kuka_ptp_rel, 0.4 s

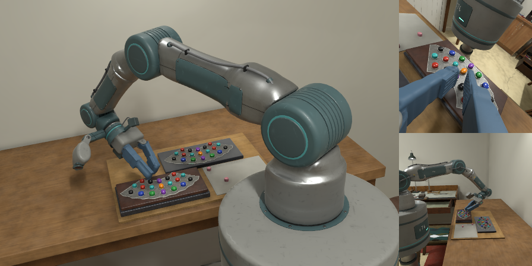R joints -47 75 59 1 106 -7, 355 356 69, -60 -63 -49, -76 64 11, 14. Torso joints 291. Base. Camera -724 154 755, 88 5 -47, 1 -100 -8

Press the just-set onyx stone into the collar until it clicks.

PTP_REL {A1 0.14, A2 1.56, A3 -1.40, A4 -0.13, A5 -0.14, A6 -0.11}
